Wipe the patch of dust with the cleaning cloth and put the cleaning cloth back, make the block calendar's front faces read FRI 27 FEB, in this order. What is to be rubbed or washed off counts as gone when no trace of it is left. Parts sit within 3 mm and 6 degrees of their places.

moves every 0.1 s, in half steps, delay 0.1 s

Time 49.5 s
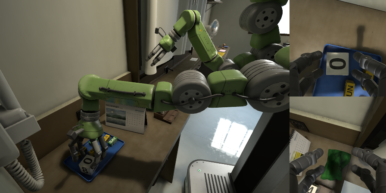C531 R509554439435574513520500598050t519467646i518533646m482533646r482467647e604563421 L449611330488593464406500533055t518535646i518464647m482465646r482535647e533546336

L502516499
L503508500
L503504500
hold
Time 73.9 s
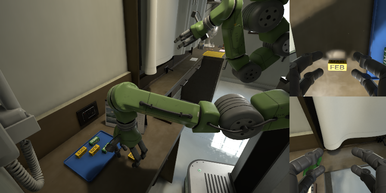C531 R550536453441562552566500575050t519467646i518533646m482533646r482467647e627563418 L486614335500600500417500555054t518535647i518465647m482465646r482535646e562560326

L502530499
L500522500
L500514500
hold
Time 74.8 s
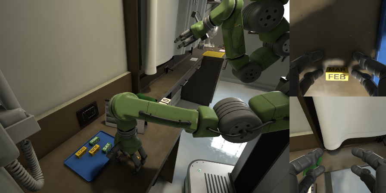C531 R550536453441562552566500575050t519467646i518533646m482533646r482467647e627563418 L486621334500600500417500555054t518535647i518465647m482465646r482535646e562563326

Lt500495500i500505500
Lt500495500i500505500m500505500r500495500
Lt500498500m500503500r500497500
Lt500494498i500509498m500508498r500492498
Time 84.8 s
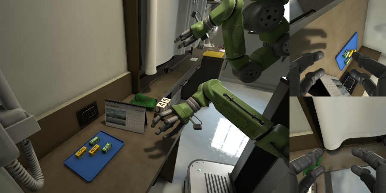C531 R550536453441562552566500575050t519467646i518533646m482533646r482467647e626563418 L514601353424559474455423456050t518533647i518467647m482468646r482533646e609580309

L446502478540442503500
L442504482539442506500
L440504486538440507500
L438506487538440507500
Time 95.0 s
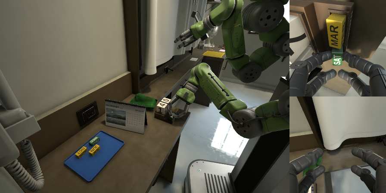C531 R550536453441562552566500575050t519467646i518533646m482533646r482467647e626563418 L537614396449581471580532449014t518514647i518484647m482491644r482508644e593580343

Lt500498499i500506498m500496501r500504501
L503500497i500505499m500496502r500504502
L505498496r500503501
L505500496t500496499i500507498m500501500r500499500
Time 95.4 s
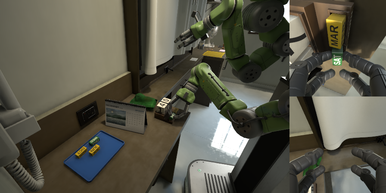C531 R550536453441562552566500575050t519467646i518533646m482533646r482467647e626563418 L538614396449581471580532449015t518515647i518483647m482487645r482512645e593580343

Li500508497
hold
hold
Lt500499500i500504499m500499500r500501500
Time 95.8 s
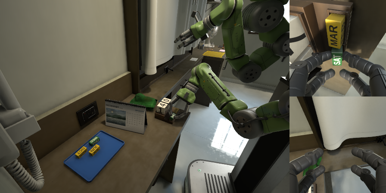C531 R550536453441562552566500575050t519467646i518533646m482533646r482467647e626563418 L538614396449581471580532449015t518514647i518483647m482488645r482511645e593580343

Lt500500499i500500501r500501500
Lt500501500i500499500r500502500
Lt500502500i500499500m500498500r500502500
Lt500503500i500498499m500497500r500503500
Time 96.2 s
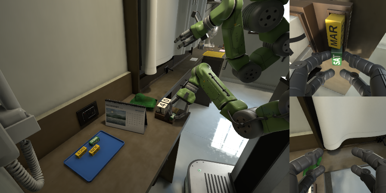C531 R550536453441562552566500575050t519467646i518533646m482533646r482467647e626563418 L538614396449581470580532449017t518515646i518481648m482487645r482512645e593580343

Lt500503500i500497499m500496500r500503500
Lt500504500i500496500r500504500
Li500499500m500497501r500504501
Lm500497501r500504501
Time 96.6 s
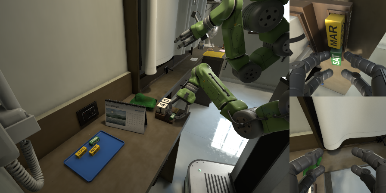C531 R550536453441562552566500575050t519467646i518533646m482533646r482467647e626563418 L538614396449581470580532449024t518519647i518479647m482484645r482516645e593580343

Lm500497501r500503501
hold
hold
L502488499
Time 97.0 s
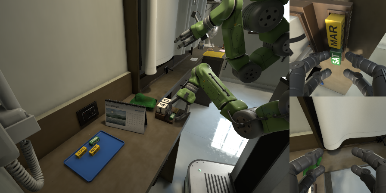C531 R550536453441562552566500575050t519467646i518533646m482533646r482467647e626563418 L538614396449581470580532449026t518520647i518478647m482480646r482519646e593580343

L502472499502500499500
L502448499504502499500i500501500
L500428497510506499500r500501500
L500406494523514499500
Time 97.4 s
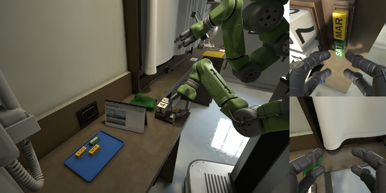C531 R550536453441562552566500575050t519467646i518533646m482533646r482467647e626563418 L538607396449582473579532449025t518520647i518479647m482480646r482520646e593579343

L499394493536520498500
L501392492547526499500
L501400492551530498500
L498416491554534498500
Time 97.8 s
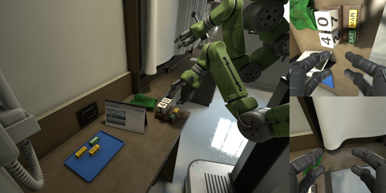C531 R550536453441562552566500575050t519467646i518533646m482533646r482467647e626563418 L538586396448586504572546447025t518520647i518479647m482480646r482520646e594578337

L498434491554534498500
L499456493550528499500
L502474496540522500500
L502488499523514499500
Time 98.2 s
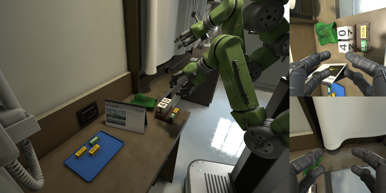C531 R550536453441562552566500575050t519467646i518533646m482533646r482467647e626563418 L538574395455577544561563452025t518520647i518479647m482480646r482520646e595583328

hold
hold
hold
hold
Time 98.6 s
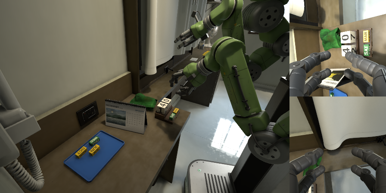C531 R550536453441562552566500575050t519467646i518533646m482533646r482467647e626563418 L538573395457574551559566454025t518520647i518479647m482480646r482520646e597585325

hold
hold
hold
hold
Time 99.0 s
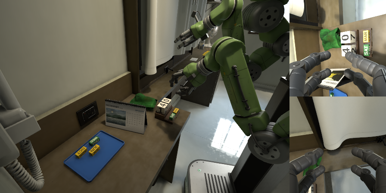C531 R550536453441562552566500575050t519467646i518533646m482533646r482467647e626563418 L538573395457574551560566454025t518520647i518479647m482480646r482520646e597585325

hold
hold
hold
hold
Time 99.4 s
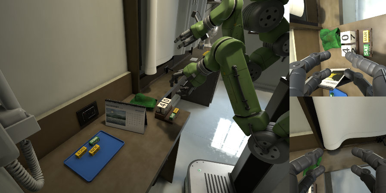C531 R550536453441562552566500575050t519467646i518533646m482533646r482467647e626563418 L538573395457575551560566454025t518520647i518479647m482480646r482520646e597585325

done
